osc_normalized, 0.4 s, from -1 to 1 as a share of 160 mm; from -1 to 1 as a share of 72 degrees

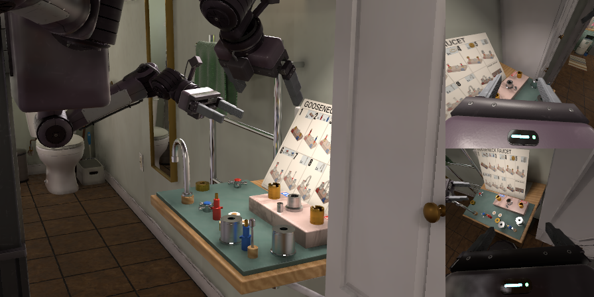R 354 -341 388, 55 40 -73, 47 -87 -11, 110. L 450 29 277, 49 -81 -32, -85 -52 3, 78. Base. Camera -127 -1214 522, 40 89 -23, 91 -41 -1

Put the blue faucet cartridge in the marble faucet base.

[0.000, 0.000, 0.000, 0.000, 0.000, 0.000, -1.00, -0.139, -0.510, -0.427, 0.169, 0.031, -0.205, -0.07, 0.000, 0.000, 0.000]
